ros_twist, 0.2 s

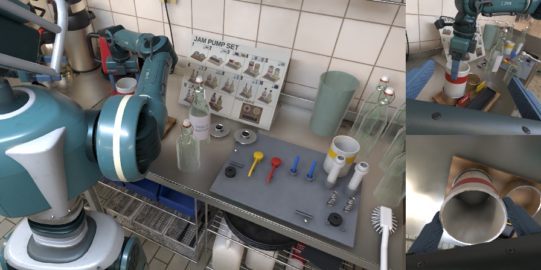R 583 -26 153, 0 0 -100, 14 -99 0, 84. L 498 168 274, 24 -97 -10, -97 -24 -1, 110. Base. Camera -400 -401 819, 73 6 -68, 7 -100 0

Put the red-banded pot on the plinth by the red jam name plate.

right_twist: {linear: {x: 0.002, y: 0.000, z: -0.098}, angular: {x: 0.01, y: -0.01, z: -0.01}}
right_gripper: {position: 0.074}
left_twist: {linear: {x: 0.000, y: 0.000, z: 0.000}, angular: {x: 0.00, y: 0.00, z: 0.00}}
left_gripper: {position: 0.110}
cmd_vel: {linear: {x: 0.000, y: 0.000}, angular: {z: 0.00}}
